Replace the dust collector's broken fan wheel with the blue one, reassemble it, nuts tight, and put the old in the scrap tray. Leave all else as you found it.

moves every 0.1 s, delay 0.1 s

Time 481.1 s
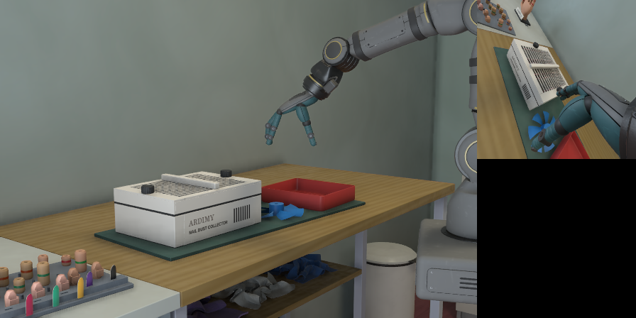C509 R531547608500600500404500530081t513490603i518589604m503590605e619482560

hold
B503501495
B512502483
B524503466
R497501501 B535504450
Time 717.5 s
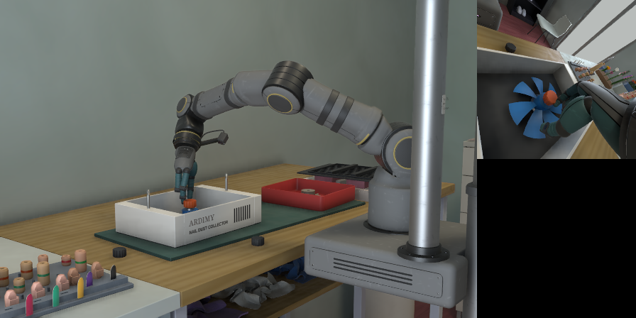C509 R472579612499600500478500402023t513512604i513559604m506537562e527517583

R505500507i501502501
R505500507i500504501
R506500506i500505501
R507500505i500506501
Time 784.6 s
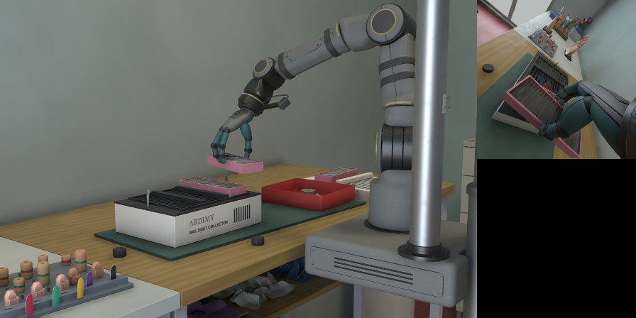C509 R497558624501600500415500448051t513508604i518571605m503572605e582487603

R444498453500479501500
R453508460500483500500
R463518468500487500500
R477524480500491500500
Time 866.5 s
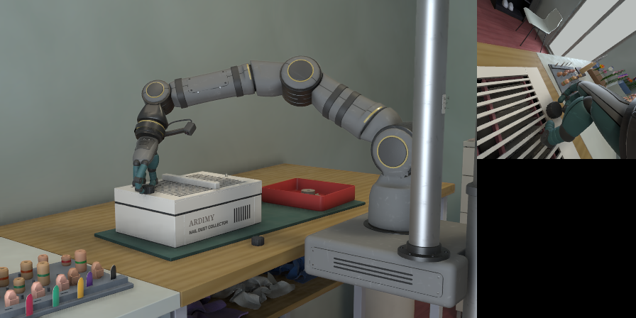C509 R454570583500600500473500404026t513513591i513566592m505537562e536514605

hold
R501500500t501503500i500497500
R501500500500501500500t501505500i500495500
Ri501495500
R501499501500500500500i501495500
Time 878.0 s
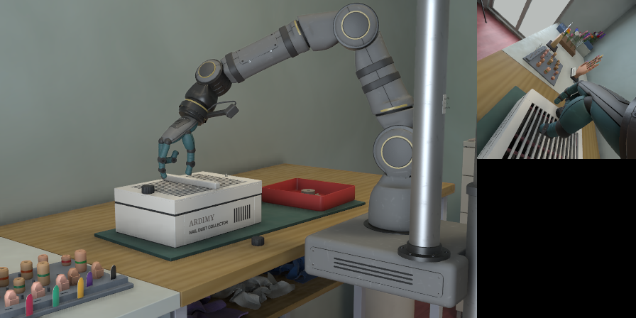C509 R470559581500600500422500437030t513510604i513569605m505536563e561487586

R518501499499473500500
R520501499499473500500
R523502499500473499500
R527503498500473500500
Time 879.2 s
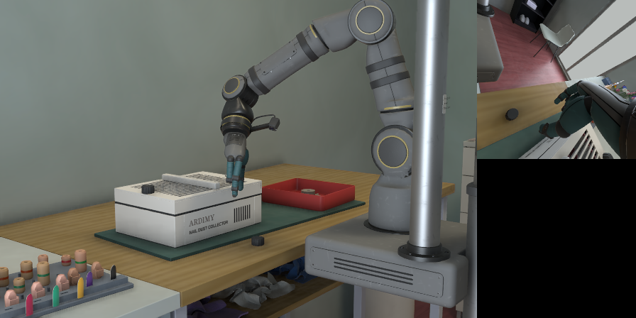C509 R503569578499600500481500402030t513510604i513569605m505536563e570484584

R522546499
R512537500
R506523500
hold
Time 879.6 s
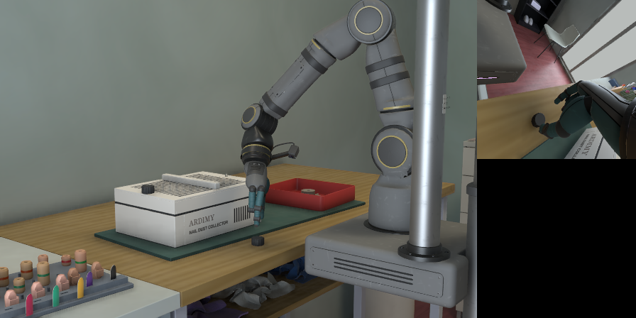C509 R512584577500600500482500402030t513510604i513569605m505536563e568485586

hold
hold
hold
hold
hold
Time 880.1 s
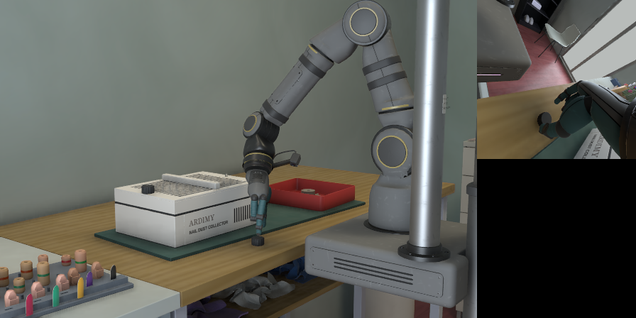C509 R512587576500600500482500402030t513510604i513569605m505536563e567485587

R498504502t500506500i500495500
R497510503
R495515503i500495500
R496516503t500504500i500495500
R497514502t500504500i500495500
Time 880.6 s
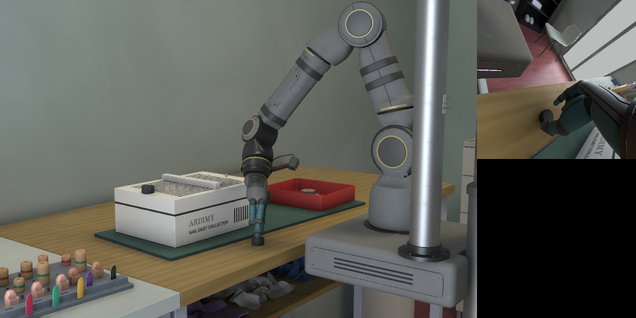C509 R512590577500600500482500402022t513515604i513564605m505536563e565486589

R498511502i500495500e490504503
R499507501t500504500i500495500
Rt500504500i500495500
Ri500495500
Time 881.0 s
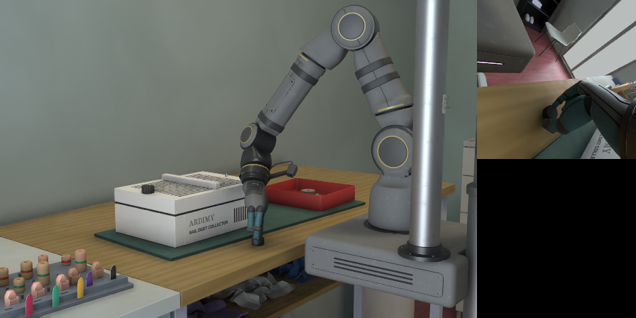C509 R511593577500600500482500402015t513519604i513558605m505536563e562487590

Rt500504500i500497500
Rt500504499i501495499m500500499
Rt500509498i501491497m500500498
Rt501513496i502486495m500500497
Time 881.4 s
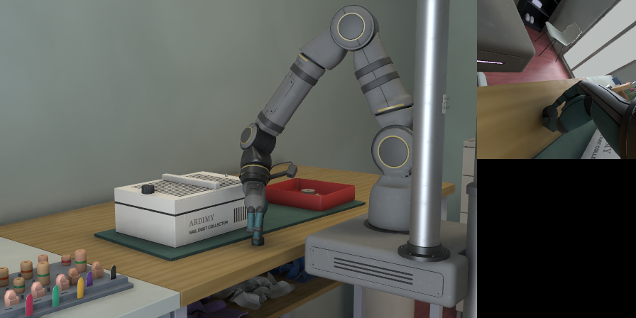C509 R511594577500600500482500402013t513521605i513556606m505536562e562487590

Rm500500497
R500499501t500512497i501489497m500500497
R500494501m500500497
R500487501
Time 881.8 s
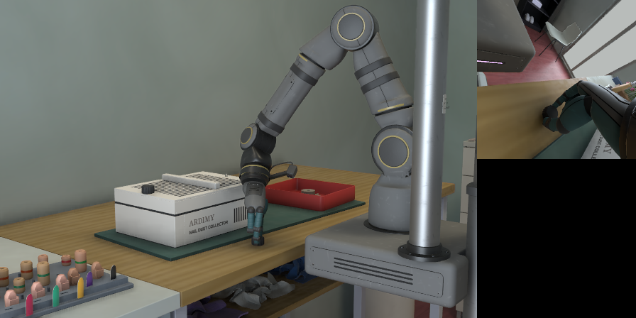C509 R511594577500600500482500402012t513521604i513555605m505536559e561488590

R500475501t501512497m500500497
R500464502
R499451507t501513497i502488497m500500497
R496443513500501500500i502487496
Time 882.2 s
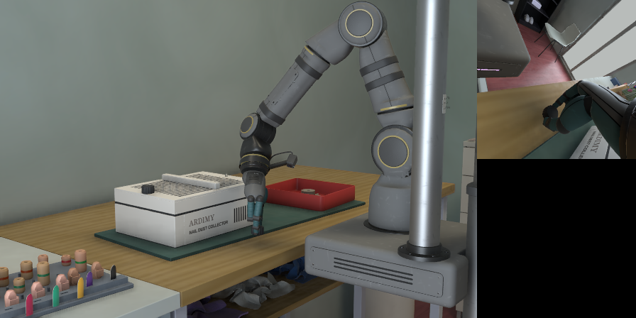C509 R511586578500600500482500402011t513522604i513555605m505536555e565486588

R493439523500502500500m500501498
R490441532499503500500
R486449544499504500500
R482459553499505500500
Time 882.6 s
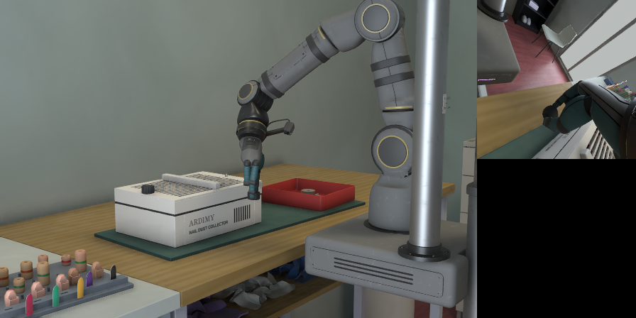C509 R509568584500600500480500402012t513522604i513555605m505537553e573483583

R480471561500506500500
R478480566500506500500
R478489568500506500500
R478496568500506500500
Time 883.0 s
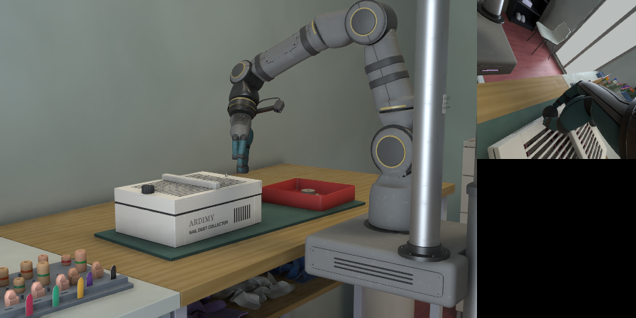C509 R503559602500600500475499403012t513522604i513555605m505537553e569485588

R479501564500506500500
R481504557501506500500
R485505546501505500500
R489505534
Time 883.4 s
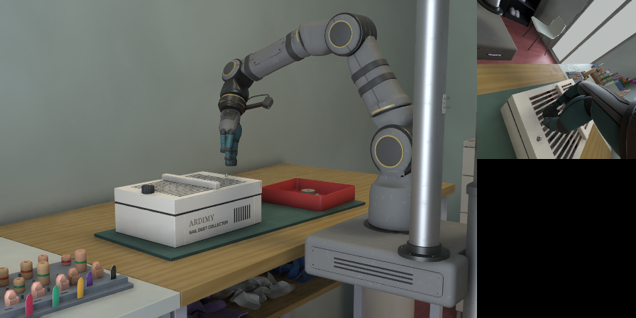C509 R497559621500600499469499405012t513522604i513555605m505537553e561490599

R494503521
hold
hold
hold
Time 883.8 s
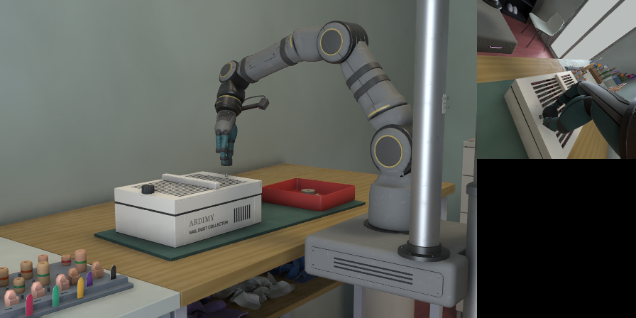C509 R495560628500600500467500406012t513522604i513555605m505537553e558494604

hold
R500500500
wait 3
R500503500
R500506500
R500510500
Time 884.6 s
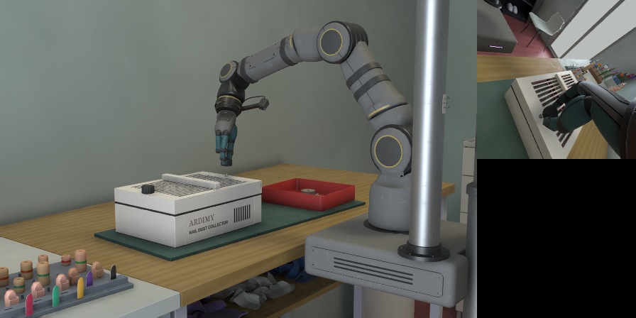C509 R494561628500600500467500406012t513522604i513555605m505537553e557494604

R500512500
R501512500
R501512500
R501509500
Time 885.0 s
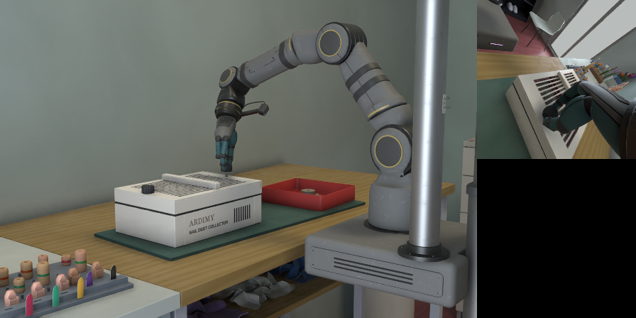C509 R495564627500600500467500406012t513522604i513555605m505537553e557495604

R500507500500502500500
R500504500500508500500
R500504500500516500500
R500503501500522500500
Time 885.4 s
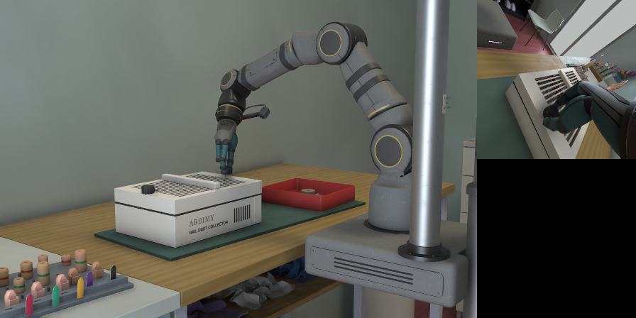C509 R495566627500600500464500407012t513521604i513554605m505537553e557495605

R500503501500526500500
R500503501500529500500
R500502501500533500500
R501501501499537500500
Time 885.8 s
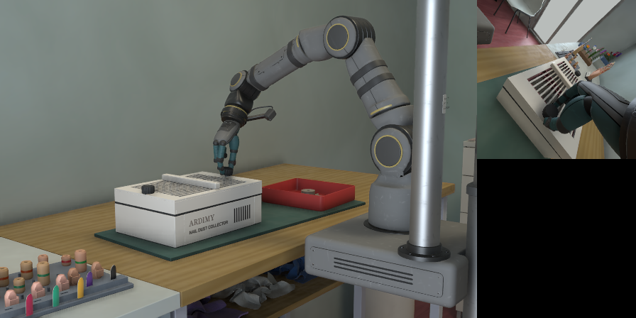C509 R494566627500600500441500420011t513522604i513554605m505537553e561492601

R501500501499540500500
R501499500500542500500
R501500500500543500500
R501500500500544500500
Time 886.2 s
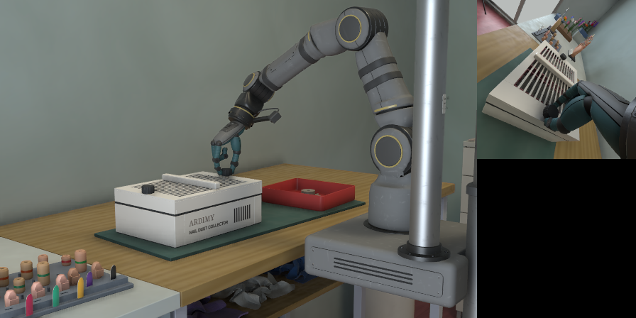C509 R494567627500600500414500449011t511522604i513555605m505537553e566487596

R501500500500544500500
R501499500500544500500
R501499500500544500500
R501500500500544500500
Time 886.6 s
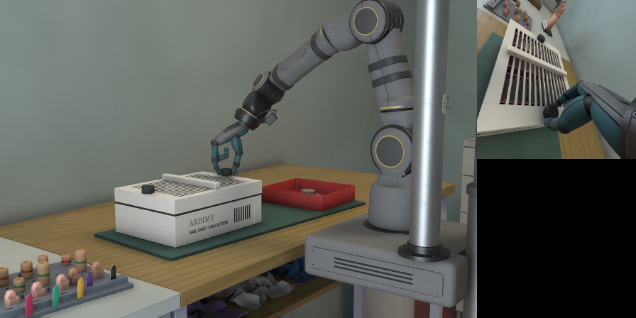C509 R494567628501600500400501492011t511522604i513555605m505537553e572484588

R501500500500543500500
R501500500500542501500t504512497
R500500500500540501500
R500499499500539501500
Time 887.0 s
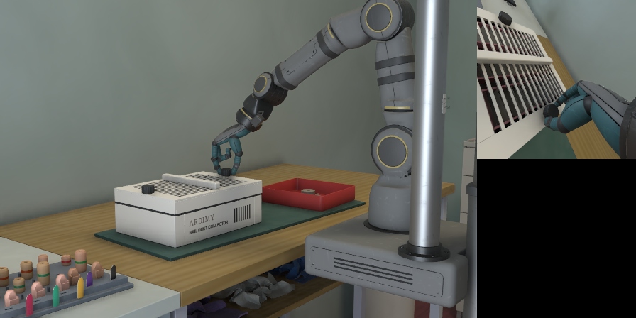C509 R495567628501600500407501536011t512523604i512555605m505537553e576483583

R499498499500539501500
R499498499500540501500
R499497500501541501500
R499496501502536501500
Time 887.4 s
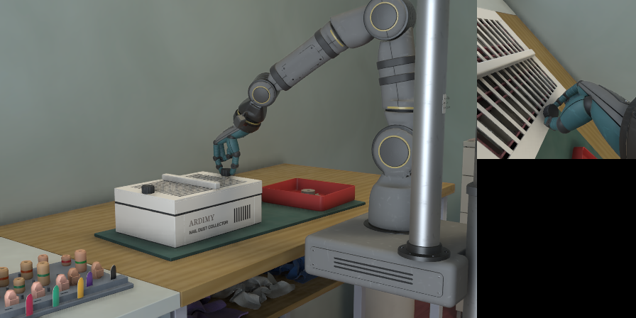C509 R495567627501600498428502570011t512523604i512556605m505537553e577482581

R499496501502525501500
R499496501
hold
hold
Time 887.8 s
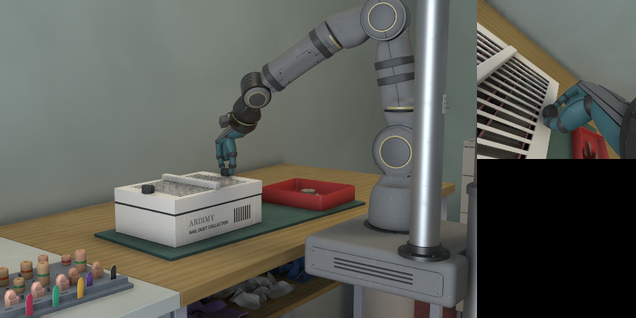C509 R495566628500600500449500586011t512522604i513555605m505537553e575483581

R499497500
hold
hold
R499497500
Rt504513496
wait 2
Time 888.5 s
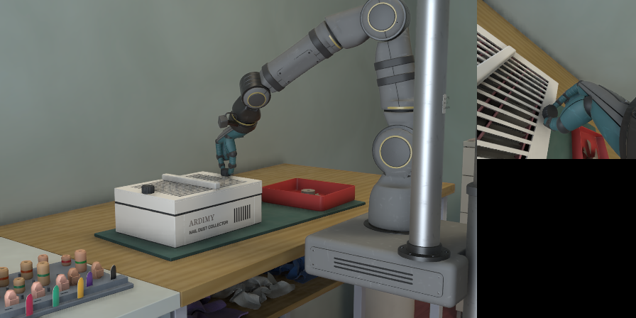C509 R495566628500600500449500586011t512522604i513555605m505537553e575483581

R500500500
hold
hold
hold
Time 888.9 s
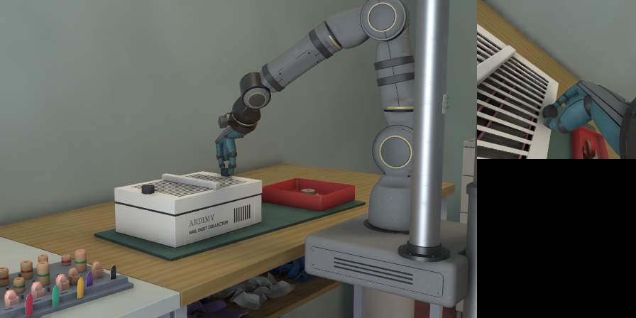C509 R495566628500600500449500586011t512522604i513555605m506537553e575483581

R500500500
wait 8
R499498500t502508498i501492498
R499496499500501500500t500501500i500499500
R500496497t500499500i500501500
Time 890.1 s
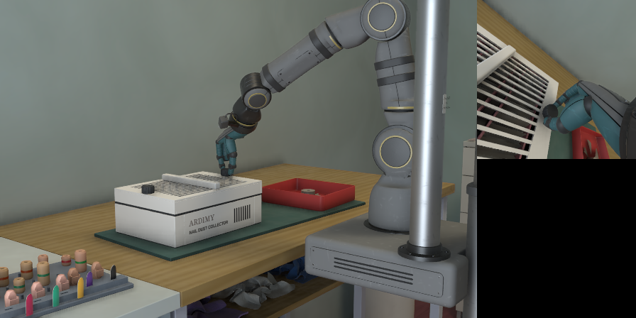C509 R495566628500600500450500586011t513522604i513555605m506537553e575483581

R502497494500500500500t500499500i500501500
R504499492t500498500i500501500
R506501491500499500500t500497500i500501500
R507501493500496500500t500493500i501504499m500499503
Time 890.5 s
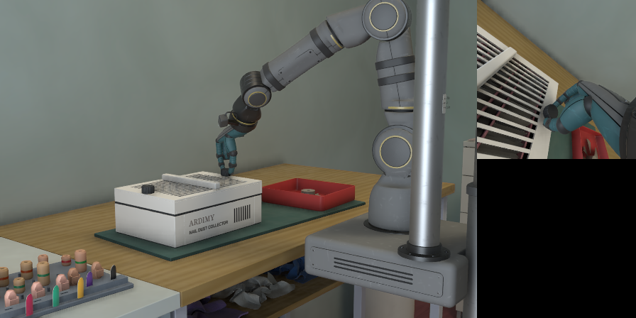C509 R495566626500600500450500587016t512521604i512560606m505537553e576482580

R509501496500492500500t500492500i501504499m500500505
R510501499500488500500i502502499m500500505
R510501501500487500500m500500505
R510500502500486500500i501497499m500500504
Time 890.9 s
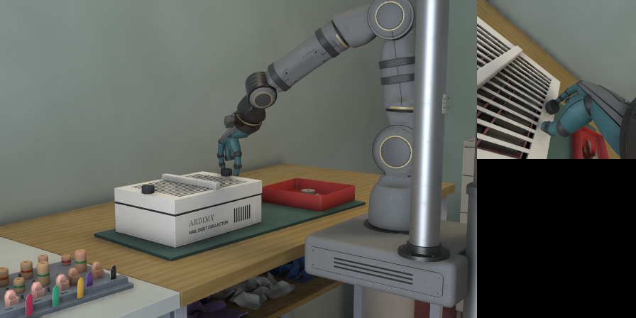C509 R497566625500600500445499583028t512513604i512571605m505537557e579482579

R509500502500486500500i501495500m500500503
R510500501499486499500i500493500m500500502
R509500500500486499500i500491500
R509500499500486500500i500489500
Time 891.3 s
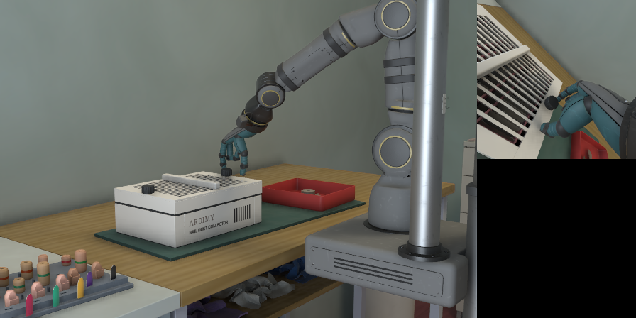C509 R500566625499600500433499574031t512512604i513573605m505537561e582482577

R509501499500486500500i501488500
R508500497500486500500i502487500
R507500496500486500500i502487500
R506500494500486500500i503487500
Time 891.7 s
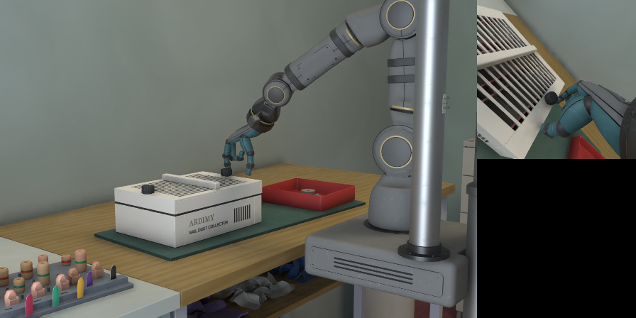C509 R502566625500600500424500564029t512512604i511571605m505537562e585482577

R504500495500486500500i503492500
R502501494500485500500i503495500
R501501496500485500500i501502500
R500500496499486500500i500505500
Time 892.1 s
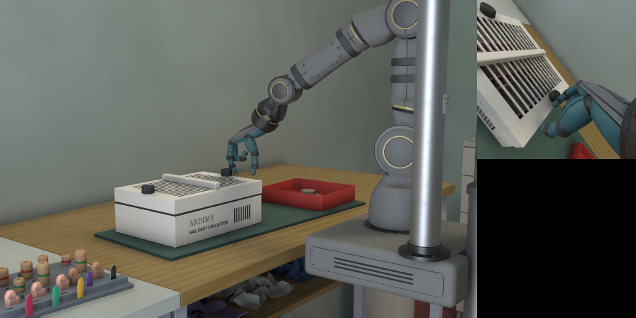C509 R504566623500600500415499553023t512512604i514558605m506537562e587482577

R499500497500486500500i499507500
R497500498500486500500i499507501
R495500499500486500500i499508501
R494500500500486500500i499508501
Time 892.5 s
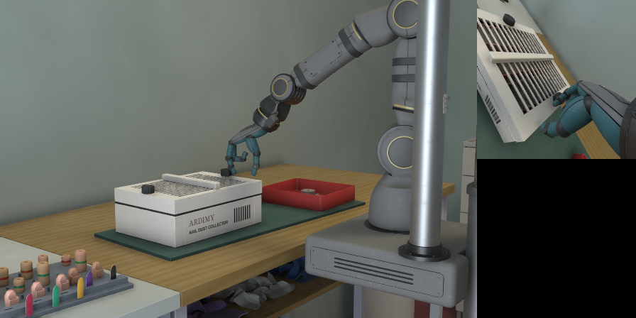C509 R504566622499600500408499540024t512512604i513561605m506537562e588482579

R493501501500486499500i499509500
R492500503500486500500i499509500
R492500505500487500500i499510500
R492500507500487500500i499511500
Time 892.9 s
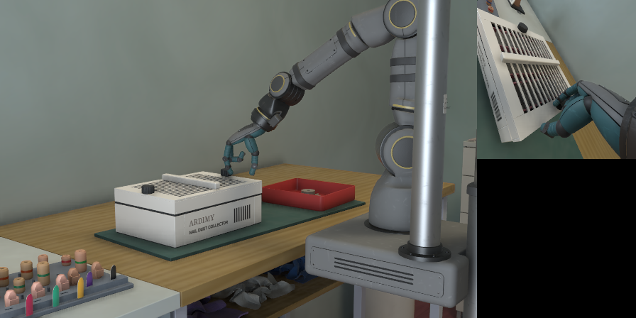C509 R502566622500600500403500526025t512512604i513563605m506537562e586482581

R493500509500487500500
R494500510500487500500
R494500510500487500500i498505499
R495500510500487500500
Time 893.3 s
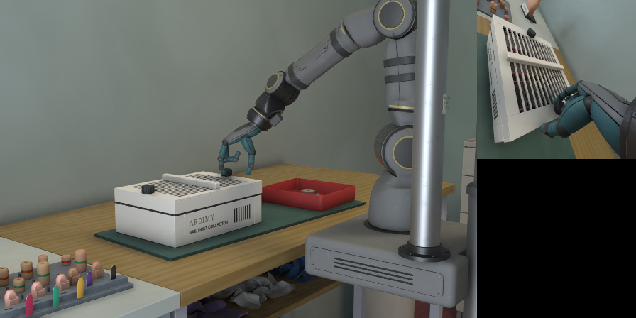C509 R500566623500600500401500512029t512512604i514571605m506537562e582482582

R496501510500487500500i497500500
R497501510500486500500i498497500
R498500509500486500500i499495500
R498500510500486500500i500494500
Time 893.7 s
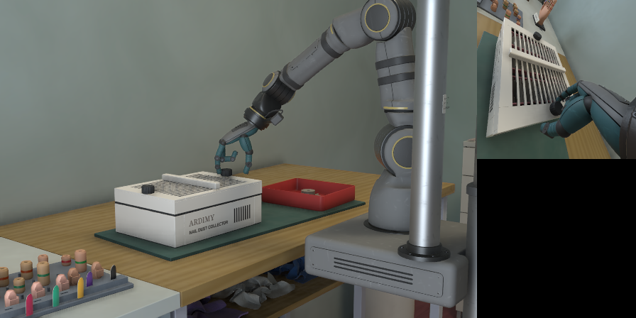C509 R499566626500600500400500498031t512512604i511574605m506537562e576483583

R499500510500487500500i501494500
Ri501493500
Ri501493500
R501500503500498500500i501492500
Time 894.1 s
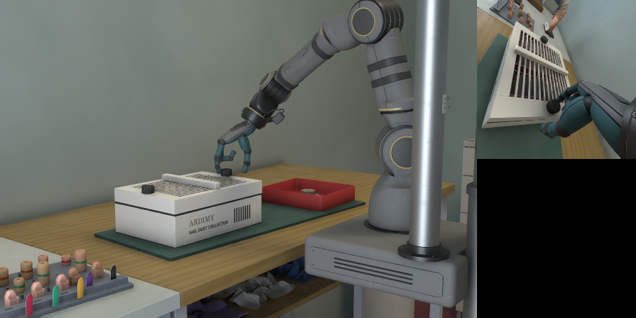C509 R498566628500600500401500484030t512512604i512571605m506537562e570484584

R501500502
Ri501491500
hold
Ri501491500
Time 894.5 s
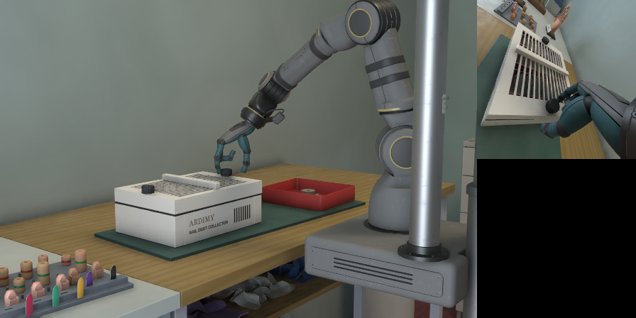C509 R498566629500600500402500482029t512512604i512569605m506537562e569484584

R502500503500498500500i501490500
R502500506500495500500
R502500508500492500500i501489500
R503500509500491500500
R504500509499491499500i500489499
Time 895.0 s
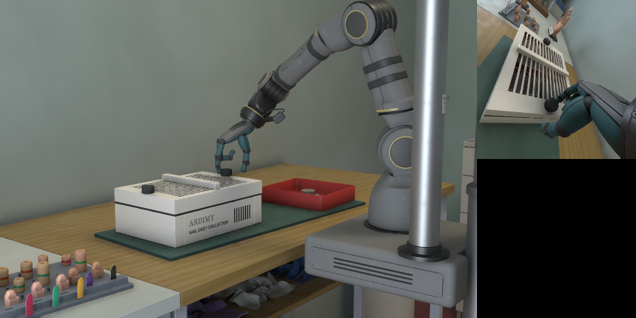C509 R498566630499600500403500477028t512512604i513569606m506537562e568484585

R505500508499491499500i500488499
R505501507500490499500
R506500506500490500500
R506500505500490500500i502491498
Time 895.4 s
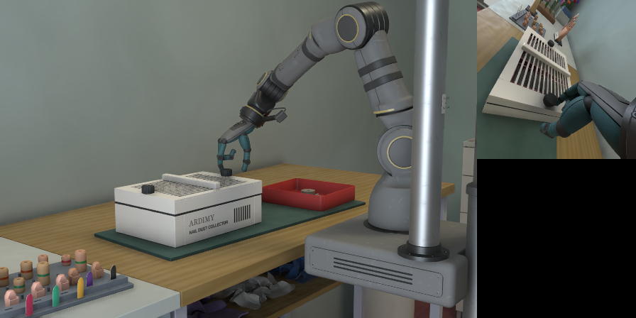C509 R499566632500600500405500467026t512512604i511565606m506537562e564486586

R507500504500490500500i503493498
R507500503500490500500
R507500502500490500500i502499500
R507500501499490500500i501502501
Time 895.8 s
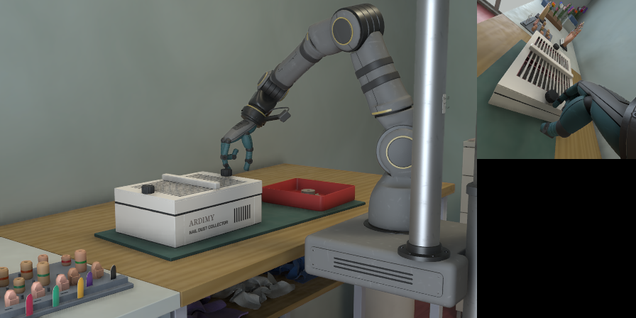C509 R500566634499600500409500458022t512512604i514557604m506537562e562487588

R506501500500490499500i500505501
R505501499500490499500i500506501
R505501498500490499500i500507501
R504500496500490500500i500508501
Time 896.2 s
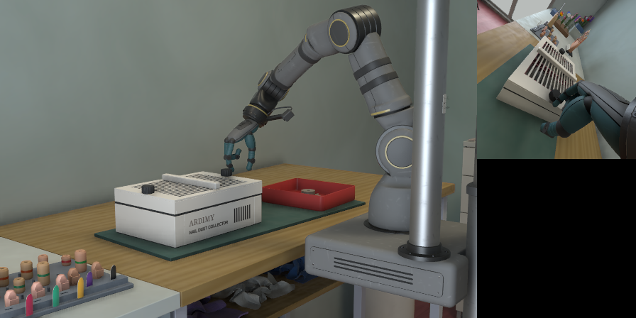C509 R502566634500600500414500449024t512512604i513560605m506537562e561488589

R503500495500490500500i500508501
R501500494500490500500i500509501
R500501494500490500500i500510500
R498501493500490499500i500510500
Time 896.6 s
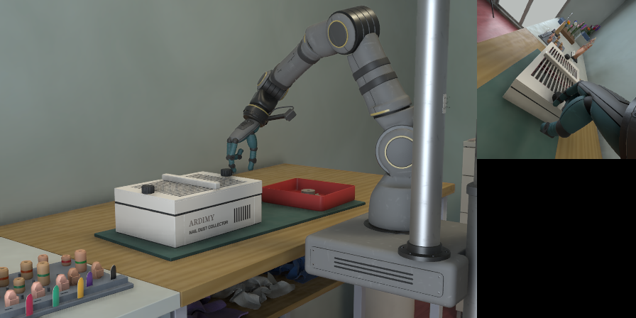C509 R504566633499600500420500440025t512512604i513562605m506537562e560488590

R497501493500490499500i500511500
R495501493500490499500i499512500
R493501494500490500500
R492501495500490500500i498513500
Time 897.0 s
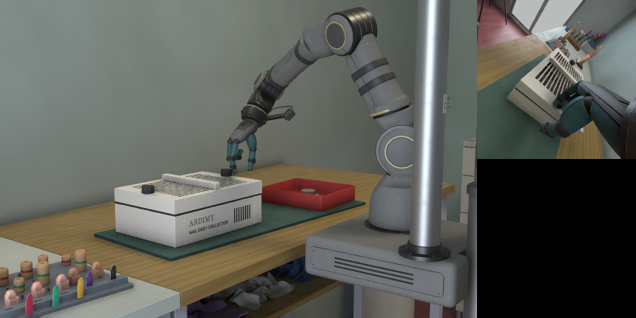C509 R503566631500600500426500432025t512512604i514562605m506537562e559489591

R491501497500491500500i498514500
R490501498500491500500
R491500499500491500500i497509499
R491500500500491500500i497504499
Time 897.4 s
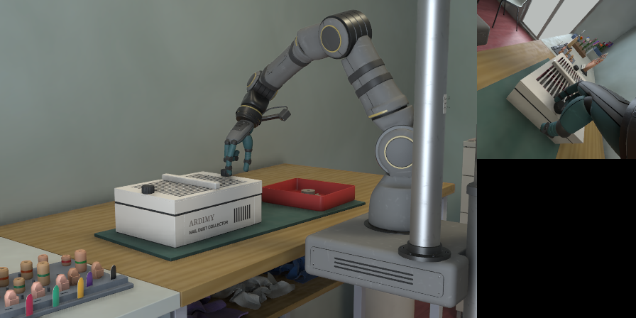C509 R501566630500600500434500425031t512512604i514574606m506537562e556490591

R492500501500491500500i498499499
R492500501500491500500i499496500
R492500502500491500500i500495500
R493500502500491500500i500494501
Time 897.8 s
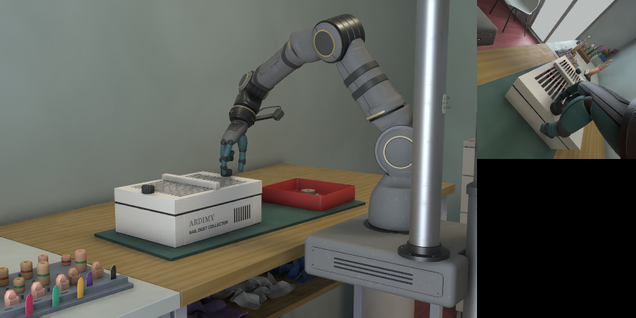C509 R499566630500600500442500419031t512512604i511575605m506537562e553492593

R493500503500491500500i500493500
R494500504500491500500i500493500e487510504
R494500505500491500500i501493500
R496500504500493500500i501493500
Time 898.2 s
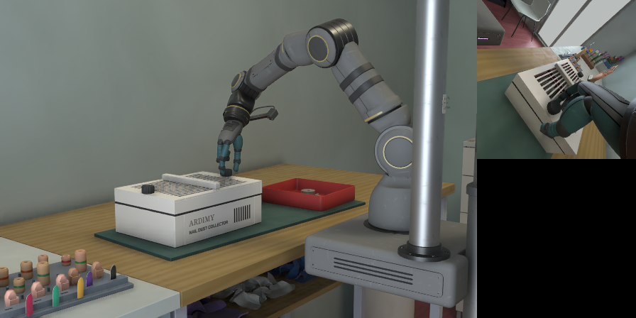C509 R496566630500600500450500414029t512512604i512571605m506537562e550494595

Ri501492500
Ri500492500
Ri500491500
hold
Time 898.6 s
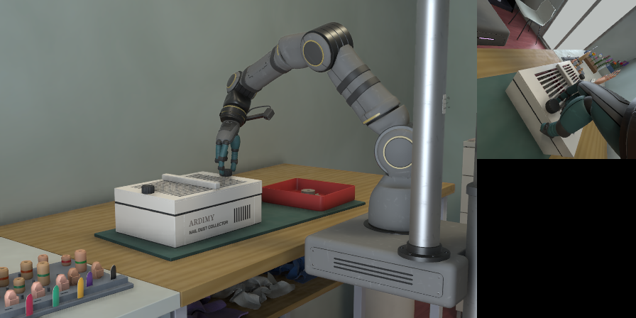C509 R495566631500600500454500411029t512512604i512570605m506537562e548496595

Ri501490500
hold
R501499503
R500499504i501490499
R499500505i501489499
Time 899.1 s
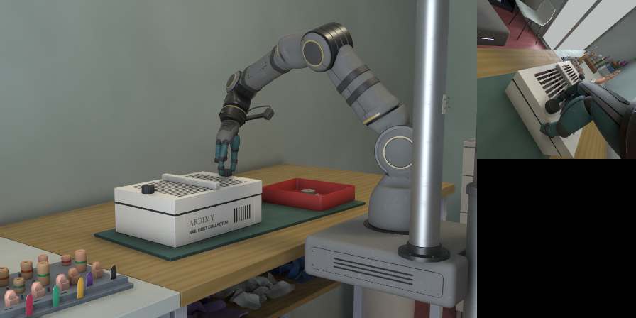C509 R495566631500600500454500411028t512512604i512569606m506537562e548496595

R498500507
R499500508i501489499
R500500508
R501500508i501489498
